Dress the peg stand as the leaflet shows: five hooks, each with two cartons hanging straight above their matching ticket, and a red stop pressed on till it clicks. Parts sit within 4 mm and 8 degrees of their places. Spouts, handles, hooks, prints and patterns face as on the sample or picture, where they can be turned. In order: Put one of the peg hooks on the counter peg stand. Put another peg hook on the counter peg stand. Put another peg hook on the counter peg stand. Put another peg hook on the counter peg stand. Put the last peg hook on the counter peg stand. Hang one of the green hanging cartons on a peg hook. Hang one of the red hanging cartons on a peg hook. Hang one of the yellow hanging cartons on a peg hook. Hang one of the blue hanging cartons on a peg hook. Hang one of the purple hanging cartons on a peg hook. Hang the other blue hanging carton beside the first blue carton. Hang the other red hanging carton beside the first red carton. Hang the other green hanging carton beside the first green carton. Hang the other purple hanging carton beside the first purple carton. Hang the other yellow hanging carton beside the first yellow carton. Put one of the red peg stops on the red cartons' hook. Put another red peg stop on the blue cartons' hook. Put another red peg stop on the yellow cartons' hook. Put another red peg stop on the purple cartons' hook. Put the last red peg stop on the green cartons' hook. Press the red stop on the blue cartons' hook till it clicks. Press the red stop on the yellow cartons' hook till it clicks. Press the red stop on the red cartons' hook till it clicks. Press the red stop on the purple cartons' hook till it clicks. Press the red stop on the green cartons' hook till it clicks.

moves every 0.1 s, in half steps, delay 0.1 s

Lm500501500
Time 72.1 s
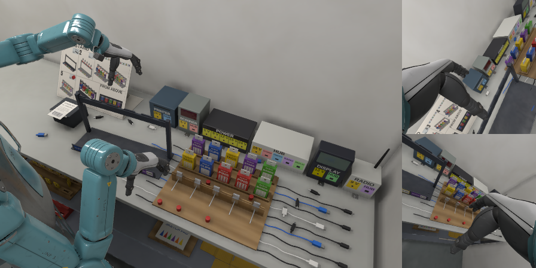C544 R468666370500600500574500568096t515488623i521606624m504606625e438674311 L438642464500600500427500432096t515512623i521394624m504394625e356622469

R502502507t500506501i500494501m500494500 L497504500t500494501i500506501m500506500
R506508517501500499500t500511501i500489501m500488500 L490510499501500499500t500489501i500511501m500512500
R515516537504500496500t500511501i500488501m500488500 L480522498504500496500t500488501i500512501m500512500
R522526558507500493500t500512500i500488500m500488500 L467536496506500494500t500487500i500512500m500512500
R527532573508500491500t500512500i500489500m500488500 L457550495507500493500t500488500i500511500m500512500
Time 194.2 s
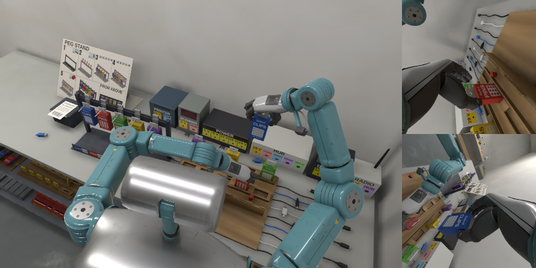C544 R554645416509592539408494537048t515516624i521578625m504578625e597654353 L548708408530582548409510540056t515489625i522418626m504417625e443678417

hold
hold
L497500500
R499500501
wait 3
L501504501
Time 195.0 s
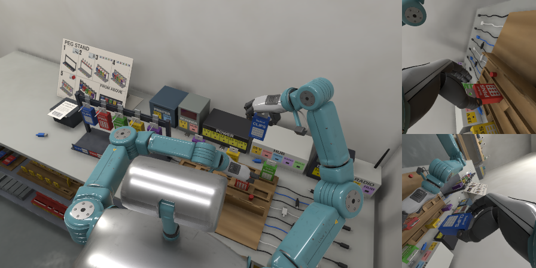C544 R554645416509592539408494538048t515516624i521578625m504578625e597654353 L547708408530582548409510540056t515489625i522418626m504417625e443678417

L503508506
L506514508501498501500
L507520513
L509524514
L509524514
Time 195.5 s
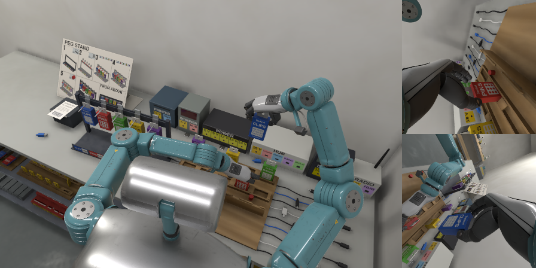C544 R554645416509592539408494538048t515516624i521578625m504578625e597654353 L549712411529582549408510539056t515489625i522418626m504417625e444680416

L507520510
L506516508
L504510507
L503506506
L501504501
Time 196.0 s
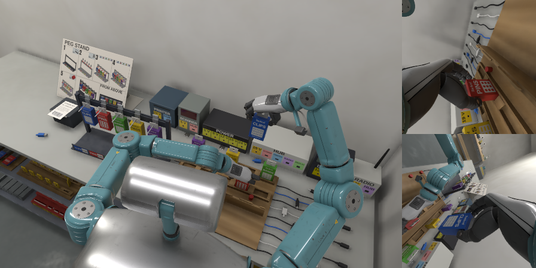C544 R554645416509592539408494538048t515516624i521578625m504578625e597654353 L550715413529582549408510539056t515489625i522418626m504417625e445682416

hold
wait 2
Lt500495500i500504500m500505500
hold
Li500505500m500505500
Lt500501500i500505500m499500500
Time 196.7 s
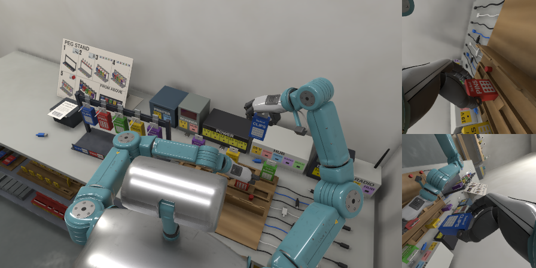C544 R554645416509592539408494538048t515516624i521578625m504578625e597654353 L550716413529582549408510539050t516486625i522421626m504421625e445682416

Lt499500500i500501500
Lt500495499i499503499m500501499
Lt500490499i499504499m501503499
Lt501491499
Li500505499m500503500
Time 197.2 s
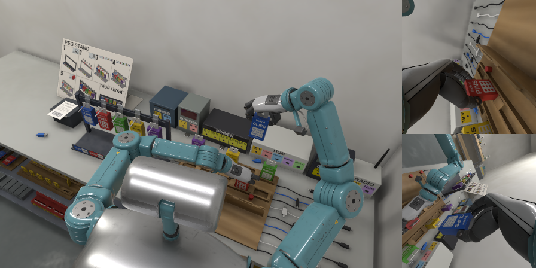C544 R554645416509592539408494538048t515516624i521578625m504578625e597654353 L550716413529582549408510539048t515485624i521423625m504421625e445682416

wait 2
L500494500t500492499i500505500
L500486500
L500470500
L499456499
L489440500
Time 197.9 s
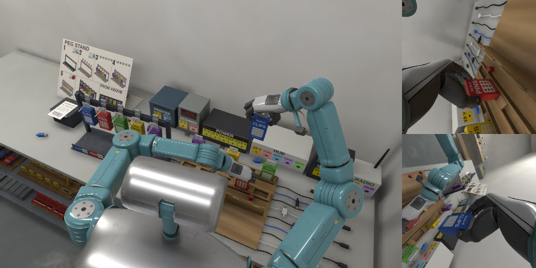C544 R554645416509592539408494537048t515516624i521578625m504578625e597654353 L550711413530582549408510539048t515485624i521423626m504421625e445679416

L473430502
L445432502
L419440503e425464506
L404448504e407472502
L398452505e404474493
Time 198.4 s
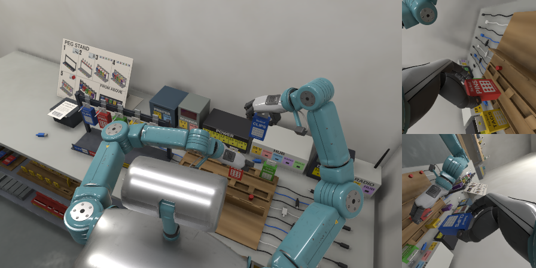C544 R554645416509592539408494537048t515516624i521578625m504578625e597655353 L537695413530582549408510539048t515485624i521423626m504421625e430670418

L395452505
L393452505
L394454506
L397456506
L402458503
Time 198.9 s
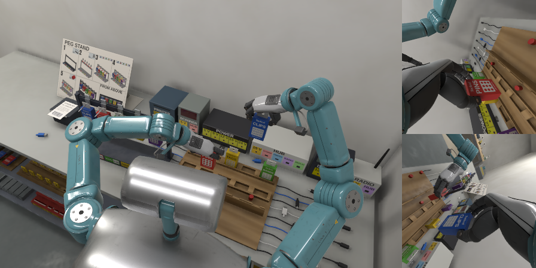C544 R554645417509592539408494537048t515516624i521578625m504578625e597655353 L509682415530582549409510539048t515485624i521423626m504421625e404666412

L414462503
L439474502
L466486503
L486494503
hold
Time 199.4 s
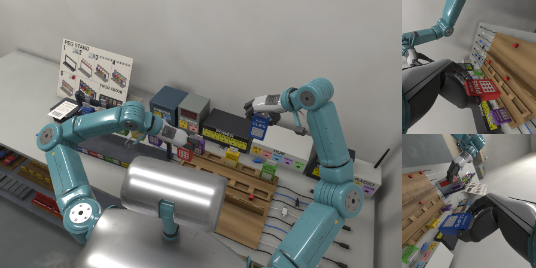C544 R554645416509592539408494537048t515516624i521578625m504578625e597655353 L493675415530582549409510539048t515485624i521423626m504421625e392666406

hold
hold
B500501500
B499505502
B498513505
B496523509
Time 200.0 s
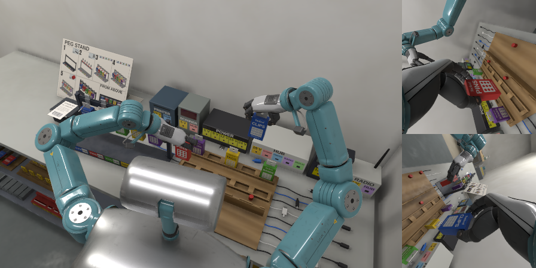C544 R551645417509592539407493537048t515516624i521578625m504578625e594654354 L490675416529582549408509538048t515485624i521423626m504421625e389666405

R494500500 B494533513
B492542516
B491549518
B490554521
B489559523
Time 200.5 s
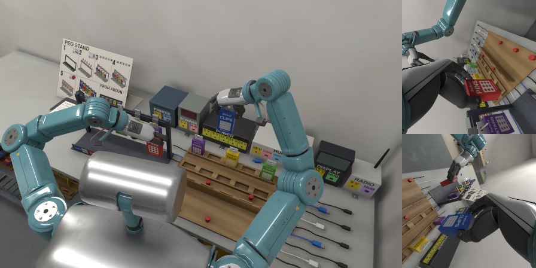C544 R520645425507592539405494531048t515516624i521578625m504578625e567655365 L458675420526582551406510532048t515485624i521423626m504421625e359666403

B488563525
B488566525
B487567526
B487566526
B488564525
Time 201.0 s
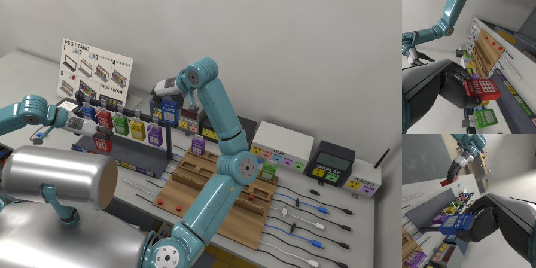C544 R470645433503592540403494522048t515516624i521578625m504578625e523655378 L410675422521582553403510523048t515485624i521423626m504421625e313666396

B489561524
B489556522
B490550520
Lt501492499m500504499 B492544517
B494536514
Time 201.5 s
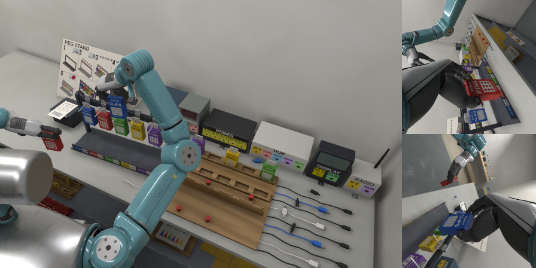C544 R429645436500592540401494514048t515516624i521578625m504578625e487655385 L370675420517582554402510515048t515485624i521423626m504421625e276666386

B495527510
B497518507
B499509503
hold
hold
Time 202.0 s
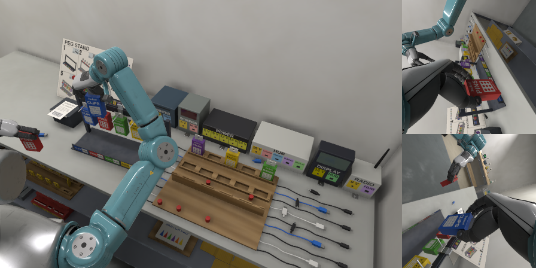C544 R418645437499592540401494511048t515516624i521578625m504578625e476655387 L358675420515582555401510513047t516485624i521423626m504422625e265666383

hold
hold
hold
hold
R490512504500502500500
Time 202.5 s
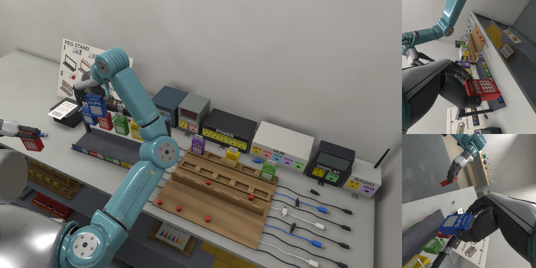C544 R418645437499592540401494511048t515516624i521578625m504578625e476655387 L359675420515582555401510513047t516485624i521423626m504422625e265666383

R479526510500504500500
R461548520500506500500
R444564529501508499500
R433578532501510499500
R430582532503512500500
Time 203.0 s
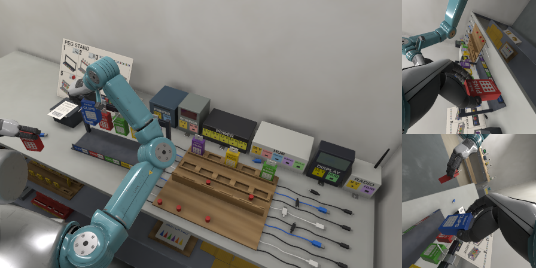C544 R407658443502592540402495518048t515516624i521578625m504578625e472661391 L359675420515582555401510513047t516485624i521423626m504422625e265666383

R430582535501512501500
R430582535500512500500
R430582535501512499500
R431580534503512500500t499508499i500495500m500496499
R443574536501510501500
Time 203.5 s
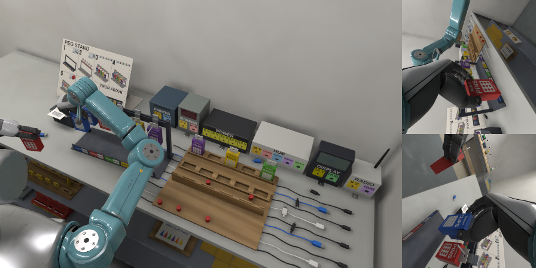C544 R388680452507591540404495529048t515516624i521578625m504578625e462671396 L359675420515582555401510513047t516485624i521423626m504422625e265666383

R457564539501508501500e465522510
R479546541
R498530540501502499500
R508516530
R506508520
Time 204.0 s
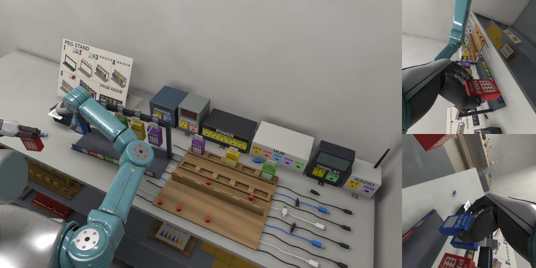C544 R384692462509591540406495533048t515516624i521578625m504578625e455675398 L359675420515582555401510513047t516485624i521423626m504422625e265666383

hold
hold
Lt499492499i501505499
hold
Rt501508499
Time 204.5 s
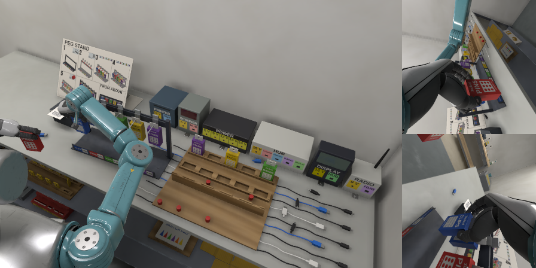C544 R384692463509591540406495533048t515515624i521578625m504578625e455675398 L359675419515582555401510513047t515485624i522423625m504422625e265666383

hold
R503498500
hold
hold
hold
R501500501499500501500
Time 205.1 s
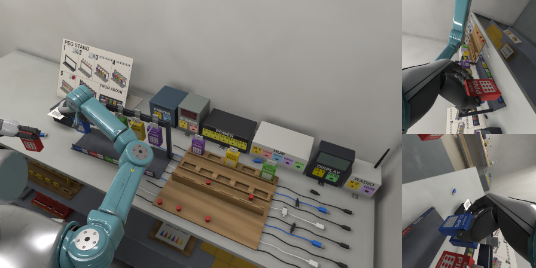C544 R384692463509591540406495533048t515515624i521578625m504578625e455675398 L359675420515582555401510513047t515485624i522423625m504422625e265666383

hold
R503500506497500503500 Lt501492500i499504500
R503498508
R503500511499500501500
R503498511
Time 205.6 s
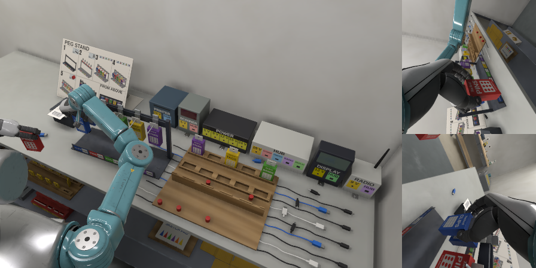C544 R385692465507592539406494533048t515515624i521578625m504578625e455675398 L359675420515582555401510513048t516485625i522423626m504422625e265666383

R506498514
R506498517
R506500520
R506500520
R506500514
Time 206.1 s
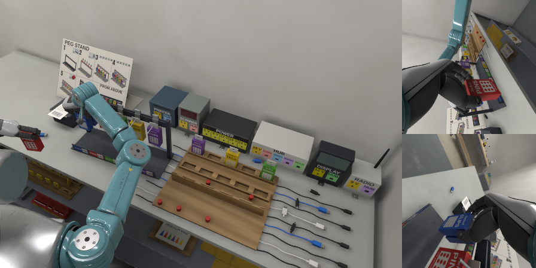C544 R386692469507592539406494533048t515515624i521578625m504578625e453675398 L359675420515582555401510513048t516485625i521423626m504422625e265666383

R503500508
R501502504
hold
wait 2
Rt501504500i500498500m500498500
Rt499500500i500499500m500499500
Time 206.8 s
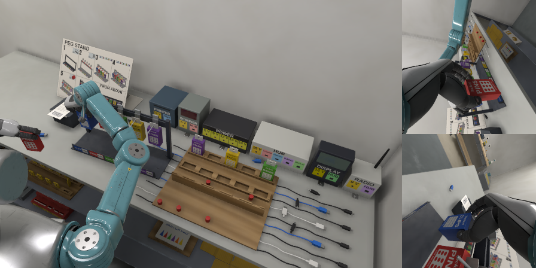C544 R387692470507592539406494533048t515515624i521578625m504578625e452674398 L359675419515582555401510513048t516485625i521423626m504422625e265666383

Rt500499500i500501500m500501500
Rt500499500i500502500m500502500
Rt500498500i500503500m500503500
Rt500498500i500503500m500503500
Rt500498500m500502500
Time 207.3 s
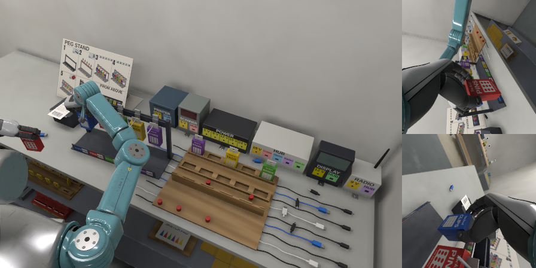C544 R387692470507592539406494533053t515513624i521581626m504581625e452674398 L359675420515582555401510513048t516485625i521423626m504422625e265666383

hold
R499498499 L506502506
R497494494 L516506512500502500500
R496484487 L536514526500506500500
R493470479 L559524543501510501500
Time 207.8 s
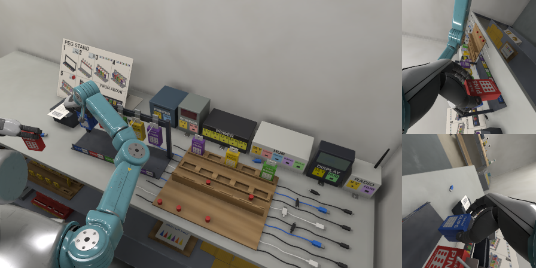C544 R386691470507592539406494533056t515511624i521582626m504582625e452674398 L361676421516582555401510514048t516485625i521423626m504422625e268667386

R497456472 L577532555501514501500
R508444469500498500500 L585534562501514501500
R534436474500494500500 L587534565501514499500e580514552
R561434483499492501500 L587534565501514499500e581512545
R582434493499490501500 L586534564503514500500
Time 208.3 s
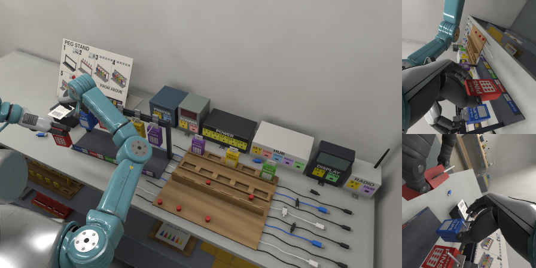C544 R390677463506592539405494530056t515511624i521582626m504582625e458667397 L382684437522582552404509526048t516485625i521423626m504422625e288670401

R592434500500490500500 L580534564503514500500
R593436501500490500500 L566530561503510500500
R592438500499490499500 L548524554
R579446499499492499500 L529516545501502499500
R557460499500494500500 L516512532
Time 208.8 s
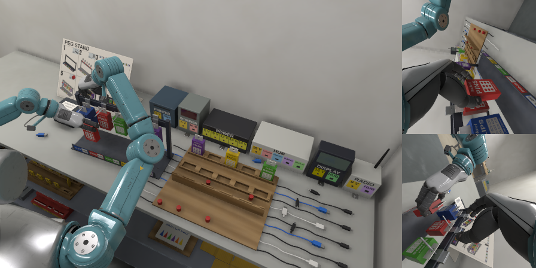C544 R414660462502592539402493521056t515511624i521582626m504582625e466659393 L400692452526582551407508535048t516485625i521423626m504422625e307674407

R533476501500496500500 L507508521
R514490500
hold
hold
hold
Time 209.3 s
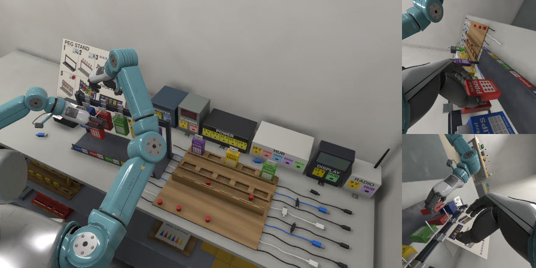C544 R420656462501592539402493519056t515511624i521582626m504582625e466657392 L402693456527582551407509535048t516485625i521423626m504422625e309675407

hold
hold
L501500501
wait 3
L500498500
L501498501500500503500
L503498506
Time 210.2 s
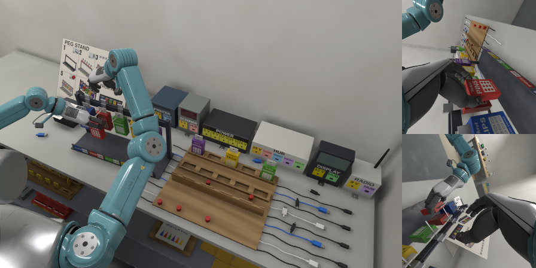C544 R420656462501592539402493519056t515511624i521582626m504582625e466657392 L402693456527582551407509535048t516485625i521423626m504422625e309675407

L504500507
L504500510
L503500511
L504500513
L507500515
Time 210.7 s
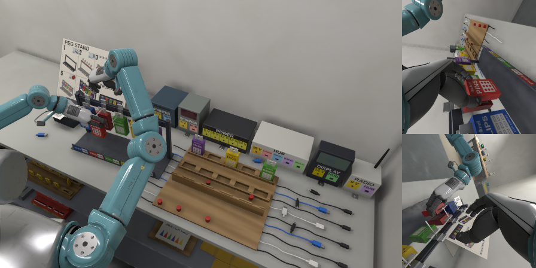C544 R420656462501592539402493519056t515511624i521582626m504582625e466657392 L403693458526582551407507535048t516485625i521423626m504422625e312674408

L507498518
L506498520
L505500515
L504502510
hold
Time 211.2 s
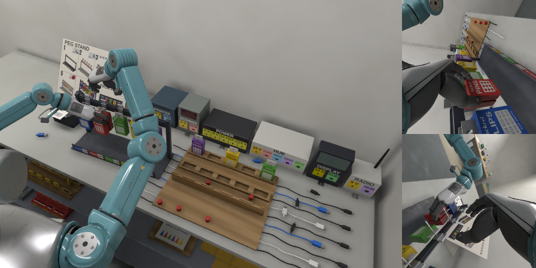C544 R420656462501592539402493519056t515511624i521582626m504582625e466657392 L404693463526582551407508535048t516485625i521423626m504422625e316674408

L501502501
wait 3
Lt500496500i500503500m500501500
Lt500501500i500501500m500501500
Li500499500m500499500
Lt500501500i500498500m500498500
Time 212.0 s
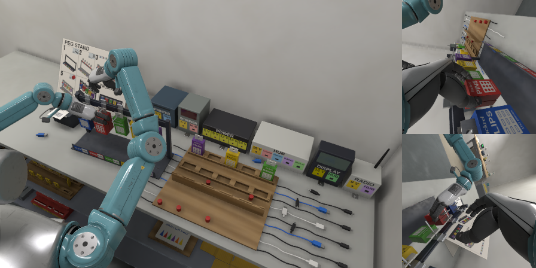C544 R420656462501592539402493519056t515511624i521582626m504582625e466657392 L405693463526582551407508535050t516487625i522422626m504421625e317674408

Lt500501500i500497500m500497500
Lt500503500i500497500m500497500
Lm500498500
Lt500501500i500498500
L499498499
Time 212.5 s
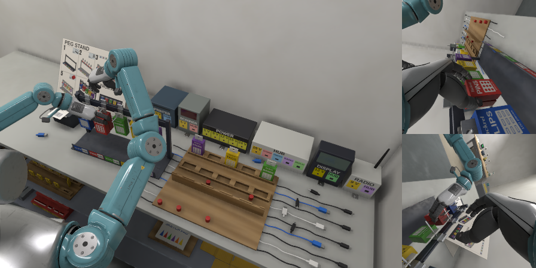C544 R420656462501592539402493519056t515511624i521582626m504582625e466657392 L405693463526582551407508535056t516490625i522419626m504418625e317674408

L497494494
L496482487
L493470479
L483456475e473472496
L467448477499496501500
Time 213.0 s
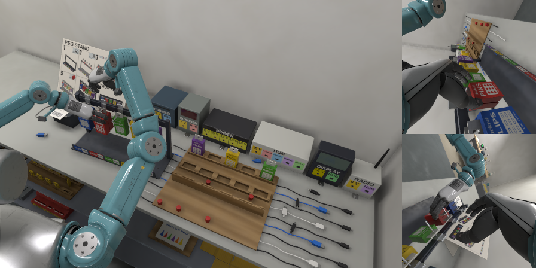C544 R420656462501592539402493519056t515511624i521582626m504582625e466657392 L403687459526582552407507535056t516489625i522418626m504418625e313671408

L449448490496490501500
L428452511492482500500
L411456528490476502500
L403460537490474502500
L402460538490474502500e462472485
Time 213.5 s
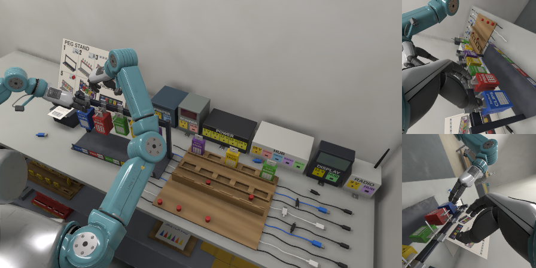C544 R420656462501592539402493519056t515511624i521582626m504582625e466657392 L383675462516585550402508518056t516489625i522418626m504418625e302664405

L403464537489474500500e470470488
L417468534490478502500e479476488
L440476525493484502500
L463488515496490501500
hold
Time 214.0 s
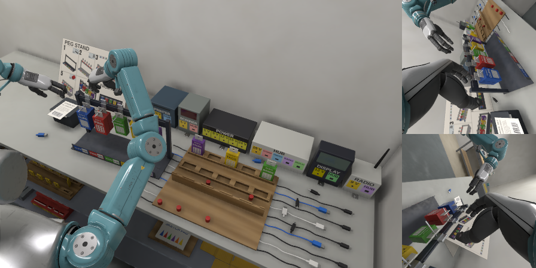C544 R420656462501592539402493519056t515511624i521582626m504582625e466657392 L363668470508589545400508501056t516489625i522418626m504418625e297659402

L496498501
hold
hold
hold
hold
B501497498
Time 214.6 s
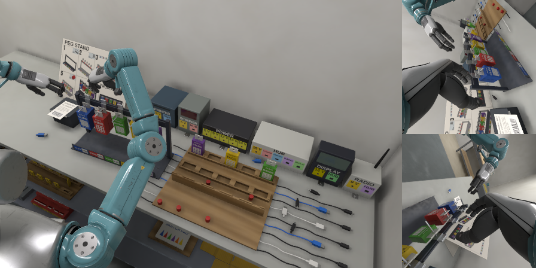C544 R420656462501592539402493519056t515511624i521582626m504582625e466657392 L363667470507589545400508500056t516489625i522418626m504418625e296659402

B503490490
B506481479
R507502501 B509471469
B511461460
B513453451
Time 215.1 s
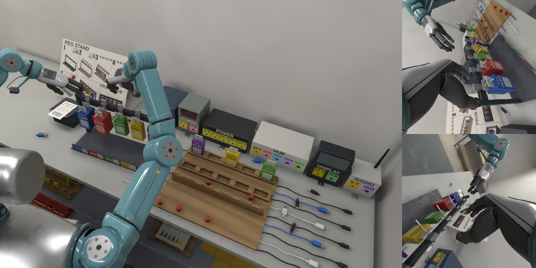C544 R446656460505592539404494527056t515511624i521582626m504582625e487657386 L390668473512589544401508509056t516489625i522418626m504418625e318659412

B515446444
B516441438
B516438435
B517436433
L500498497 B517436433
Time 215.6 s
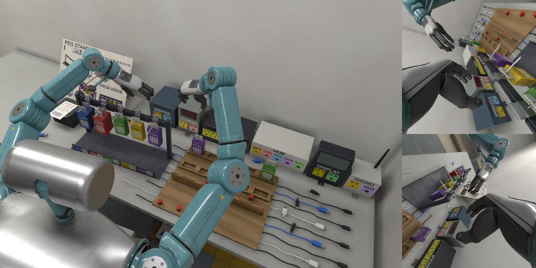C544 R515656444514592537413493549056t515511624i521582626m504582625e537657363 L463668470521589540406508532056t516489625i522418626m504418625e379659427

B516437434
B515440437
B515445443
B513452450
B511460457
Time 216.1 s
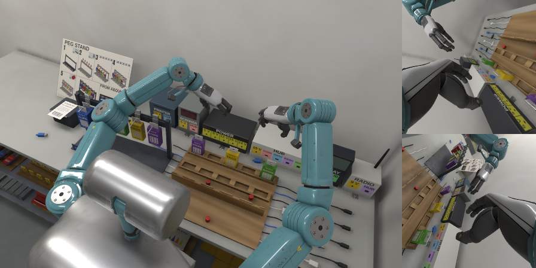C544 R577656413521592533427493568056t515511624i521582626m504582625e579657329 L532668450530589535415508553056t516489625i522418626m504418625e440659428

B509469466
B507478476
B504488487
hold
hold
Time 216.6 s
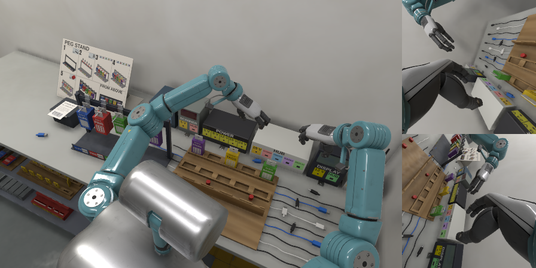C544 R595656399524592531432493573056t515511624i521582626m504582625e591657316 L554668439532589532420508559056t516489625i522418626m504418625e460659425

hold
hold
hold
hold
hold
L510510493500498500500
